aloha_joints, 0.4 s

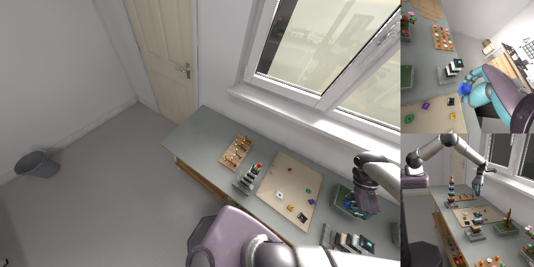R joints 55 61 58 87 105 -96 -28, 477 -263 276, 0 -2 -100, -67 -74 1, 24, tips 15 26 125, 24 65 126, 6 66 125, -10 43 55, -22 42 51. Torso joints 775. Base. Camera 1 197 932, 47 37 -80, 61 -79 0
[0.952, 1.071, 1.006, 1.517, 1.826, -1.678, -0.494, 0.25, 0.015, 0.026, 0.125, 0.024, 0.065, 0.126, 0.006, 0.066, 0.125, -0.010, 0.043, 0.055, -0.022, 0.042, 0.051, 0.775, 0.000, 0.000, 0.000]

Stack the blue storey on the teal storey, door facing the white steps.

[1.003, 1.129, 0.935, 1.289, 2.050, -1.801, -0.249, 0.10, 0.018, 0.046, 0.119, 0.022, 0.053, 0.123, 0.006, 0.057, 0.122, -0.010, 0.043, 0.055, -0.022, 0.042, 0.051, 0.776, 0.000, 0.000, 0.000]
